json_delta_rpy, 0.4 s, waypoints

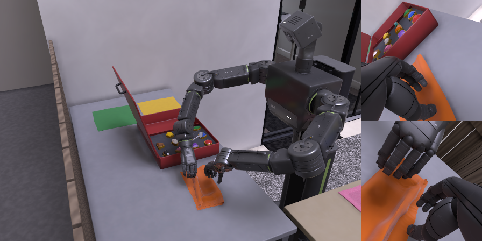R 552 -22 66, 0 1 -100, 16 99 1, 31, tips 13 17 104, 18 61 106, 3 61 105, -11 61 102, -23 63 91. L 468 52 62, 0 -1 -100, 3 100 -1, 31, tips 13 -18 104, 18 -61 105, 4 -61 105, -11 -61 102, -23 -63 92. Base. Camera 978 946 951, -31 -80 -51, -93 37 -2

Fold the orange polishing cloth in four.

{"right": {"position": {"x": -1.5, "y": 35.3, "z": -30.8}, "rotation": {"roll": -0.3, "pitch": -0.2, "yaw": 6.5}, "thumb": {"thumb_x": -0.2, "thumb_y": 0.6, "thumb_z": -0.2}, "index": {"index_x": 0.0, "index_y": 0.5, "index_z": -0.2}, "middle": {"middle_x": 0.0, "middle_y": 0.1, "middle_z": 0.0}, "ring": {"ring_x": -0.3, "ring_y": -0.2, "ring_z": 0.4}, "little": {"little_x": 0.1, "little_y": 0.1, "little_z": 0.0}}, "left": {"position": {"x": -1.7, "y": -31.9, "z": -27.6}, "rotation": {"roll": -0.1, "pitch": -0.1, "yaw": -0.8}, "thumb": {"thumb_x": 0.0, "thumb_y": -0.1, "thumb_z": 0.0}, "index": {"index_x": 0.0, "index_y": -0.1, "index_z": 0.0}, "middle": {"middle_x": 0.0, "middle_y": 0.1, "middle_z": 0.0}, "ring": {"ring_x": 0.0, "ring_y": 0.1, "ring_z": 0.0}, "little": {"little_x": 0.1, "little_y": 0.1, "little_z": 0.0}}, "base": {"forward": -0.1, "left": 0.0, "turn_left": 0.0}}
